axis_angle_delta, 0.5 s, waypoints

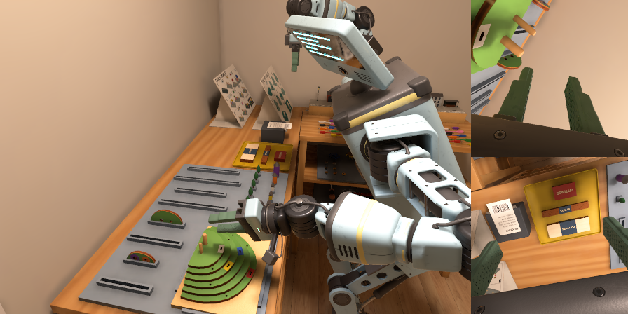R 352 -251 395, 0 0 -100, 0 100 0, 110. L 474 456 154, 95 -6 -30, 30 37 88, 36. Base. Camera 288 1016 635, 21 -86 -46, -97 -23 -2

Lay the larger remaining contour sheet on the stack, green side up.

right position: 0.0 0.0 0.0
left position: 7.8 -5.5 -0.2; rotation: -0.57 0.57 0.59 33.1
base: 0.0 0.0 0.0
